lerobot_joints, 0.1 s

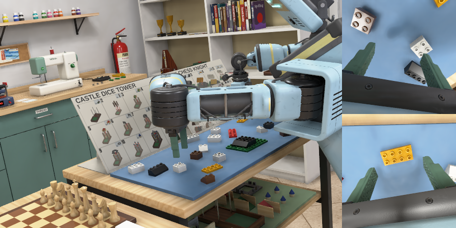R joints 127 35 -98 71 -84 87 -156, 630 -264 892, 1 0 -100, 21 -98 0, 80. L joints 128 53 -97 106 94 -88 -102, 506 275 890, 0 0 -100, -43 90 0, 79. Torso joints 351. Base. Camera -439 1209 1328, 70 -68 -23, -71 -69 -12
{"right_j1.pos": 127.3, "right_j2.pos": 35.0, "right_j3.pos": -98.0, "right_j4.pos": 71.3, "right_j5.pos": -84.0, "right_j6.pos": 87.2, "right_j7.pos": -156.2, "right_grip.pos": 73, "left_j1.pos": 128.1, "left_j2.pos": 53.2, "left_j3.pos": -96.6, "left_j4.pos": 105.9, "left_j5.pos": 94.1, "left_j6.pos": -88.0, "left_j7.pos": -102.3, "left_grip.pos": 72, "t1.pos": 351.2, "forward.pos": 0.0, "left.pos": 0.0, "turn_left.pos": 0.0}

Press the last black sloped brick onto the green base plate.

{"right_j1.pos": 127.0, "right_j2.pos": 35.0, "right_j3.pos": -98.1, "right_j4.pos": 71.2, "right_j5.pos": -84.1, "right_j6.pos": 87.0, "right_j7.pos": -156.2, "right_grip.pos": 73, "left_j1.pos": 126.8, "left_j2.pos": 57.2, "left_j3.pos": -95.8, "left_j4.pos": 100.3, "left_j5.pos": 92.8, "left_j6.pos": -88.5, "left_j7.pos": -127.2, "left_grip.pos": 72, "t1.pos": 353.0, "forward.pos": 0.0, "left.pos": 0.1, "turn_left.pos": 0.0}
